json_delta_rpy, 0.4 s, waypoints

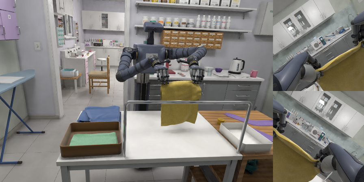R 721 -136 341, 50 6 -86, 86 -8 50, 0, tips 15 37 125, 23 54 127, 2 49 126, -12 44 120, -28 49 109. L 753 45 344, 45 -23 -86, -84 22 -50, 2, tips 16 -35 125, 21 -51 126, 5 -53 125, -12 -44 121, -28 -49 109. Base. Camera 1665 -623 614, -91 28 -31, 28 96 4

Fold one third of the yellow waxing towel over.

{"right": {"position": {"x": -0.2, "y": -0.8, "z": -0.1}, "rotation": {"roll": -0.1, "pitch": 0.0, "yaw": -0.1}, "thumb": {"thumb_x": 3.9, "thumb_y": 33.5, "thumb_z": -16.1}, "index": {"index_x": -3.7, "index_y": -19.9, "index_z": -8.8}, "middle": {"middle_x": 2.9, "middle_y": -9.5, "middle_z": -5.2}, "ring": {"ring_x": 0.5, "ring_y": -0.1, "ring_z": -0.1}, "little": {"little_x": 0.1, "little_y": 0.0, "little_z": 0.0}}, "left": {"position": {"x": -0.1, "y": 1.0, "z": -0.2}, "rotation": {"roll": 0.1, "pitch": 0.1, "yaw": 0.1}, "grip": 0.00, "thumb": {"thumb_x": 2.7, "thumb_y": -34.5, "thumb_z": -16.7}, "index": {"index_x": -1.7, "index_y": 16.8, "index_z": -7.8}, "middle": {"middle_x": -0.2, "middle_y": 10.8, "middle_z": -5.3}, "ring": {"ring_x": 0.6, "ring_y": 0.8, "ring_z": -0.3}, "little": {"little_x": 0.1, "little_y": 0.0, "little_z": 0.0}}, "base": {"forward": -0.1, "left": 0.0, "turn_left": 0.0}}
